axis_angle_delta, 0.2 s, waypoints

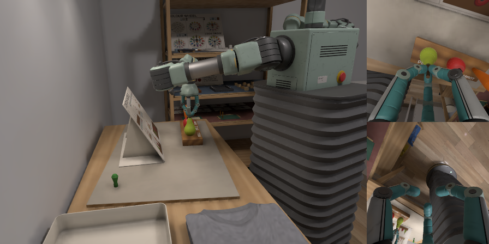R 348 -260 1140, 0 0 -100, -98 17 0, 35, tips 0 -26 132, 22 13 132, -22 13 133. L 425 309 962, -2 0 -100, 91 42 -1, 3, tips 0 10 146, 8 -4 147, -9 -4 147. Base. Camera -647 893 1306, 85 -43 -30, -46 -89 -3

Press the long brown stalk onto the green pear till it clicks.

right position: 0.0 0.0 0.0; gripper: 3.5; thumb: 0.0 0.1 0.0; index: 0.1 -0.1 0.0; middle: 0.0 0.0 0.0
left position: 0.0 0.0 -0.8; rotation: 0.00 1.00 0.05 0.1; gripper: 0.0; thumb: 0.0 -0.5 -0.3; index: -0.6 0.4 -0.3; middle: 0.6 0.4 -0.3
base: 0.0 0.0 0.0
